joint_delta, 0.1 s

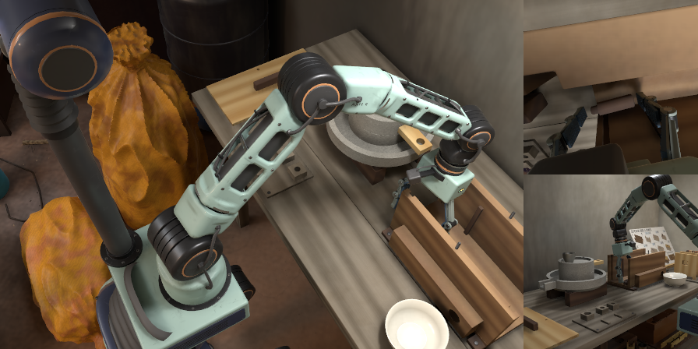R joints -5 42 -23 84 11 69 -26, 527 -106 53, -22 -3 -98, 11 -99 1, 108. Torso joints 240. Base. Camera -54 -475 1070, 27 52 -81, 87 -49 -2

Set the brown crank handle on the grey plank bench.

R492509488511513483490500
